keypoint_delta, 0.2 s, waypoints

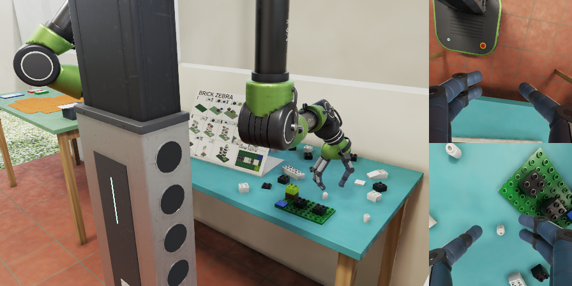R 355 506 967, -3 100 -1, -99 -3 -15, 49, tips 0 -34 145, 12 32 146, -12 33 146. L -211 444 1061, -1 100 0, -78 0 62, 50, tips 0 34 145, 12 -33 146, -12 -33 146. Base. Camera 581, -1 35 94, 100 2 0

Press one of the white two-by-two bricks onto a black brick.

R575502511495498466513501539t500500500i500500500m500500500 L499500500505500496498500502t500500500i500500500m500500500 B501500500
